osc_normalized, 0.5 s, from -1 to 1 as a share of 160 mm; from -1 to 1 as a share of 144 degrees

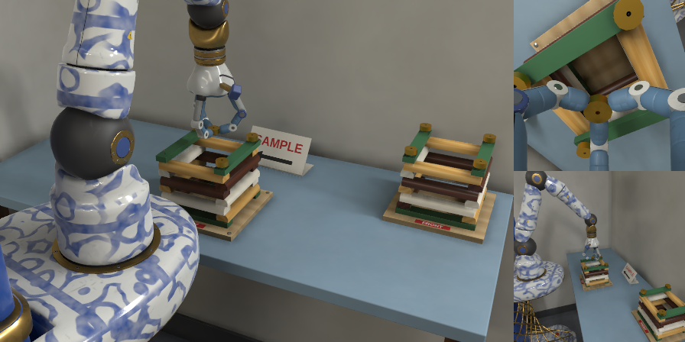R 419 105 980, 0 0 -100, -66 75 0, 20, tips 0 -19 132, 15 8 132, -15 8 132. Base. Camera -395 -641 1463, 70 55 -46, 61 -79 0

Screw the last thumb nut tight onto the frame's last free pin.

[-0.422, 0.372, -0.005, 0.000, -0.003, 0.342, 0.94, 0.000, 0.000, 0.000, 0.000, 0.000, 0.000, 0.000, 0.000, 0.000, 0.000, 0.000, 0.000]
